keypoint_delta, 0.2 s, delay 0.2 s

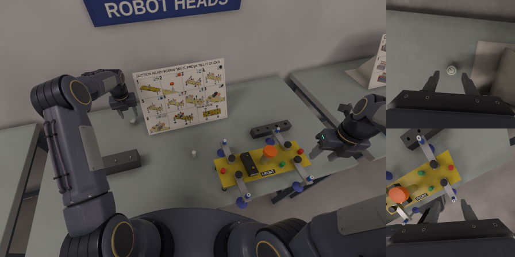R 429 529 272, 1 100 0, 99 -1 -13, 50. L -317 668 572, 0 100 0, 96 0 28, 54. Base. Head 1 54. Camera 1595, 0 81 59, 100 0 0

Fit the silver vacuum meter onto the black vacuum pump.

R500500500 L504544499499500499499500499 B500500500
